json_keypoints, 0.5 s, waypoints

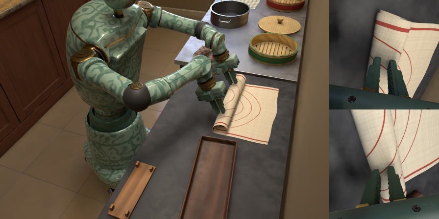R 630 -108 52, 45 -1 -89, 89 -1 45, 14. L 631 100 53, 45 0 -89, 89 0 45, 13. Base. Camera 817 -1005 865, -33 67 -66, 92 40 -5
{"right": {"points": [576.5, -106.2, 159.2, 615.2, -107.8, 44.4, 645.2, -108.1, 59.4]}, "left": {"points": [576.0, 100.5, 159.7, 645.5, 100.1, 60.4, 615.8, 100.3, 45.2]}, "base": [0.0, 0.0, 0.000]}

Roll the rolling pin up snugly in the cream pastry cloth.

{"right": {"points": [669.7, -106.3, 164.5, 706.5, -107.6, 49.1, 736.7, -107.8, 63.6]}, "left": {"points": [670.4, 100.4, 163.1, 738.6, 99.4, 63.0, 708.7, 99.4, 48.2]}, "base": [0.2, 0.5, 0.000]}
